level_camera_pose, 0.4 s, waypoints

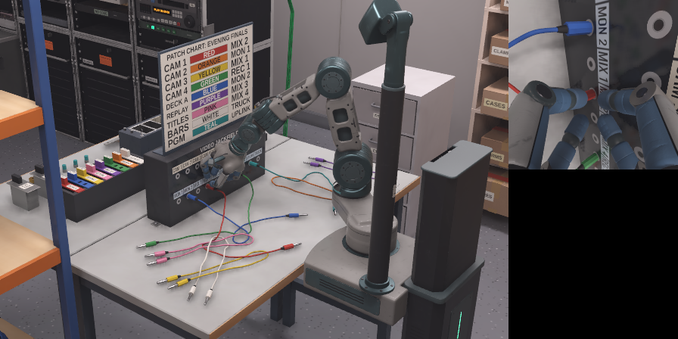R -122 1049 2156, -46 79 40, 5 -43 90, 23, tips 0 -22 157, 20 0 157, 0 20 157, -21 0 157. Base. Camera 2016, 0 43 90, 100 0 0
R469762789454579540505457590023t500500500i500500500m500500500r500500500 B500500500

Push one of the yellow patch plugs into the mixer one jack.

R474757772451582529486460591022t500501500i501500502m500501501
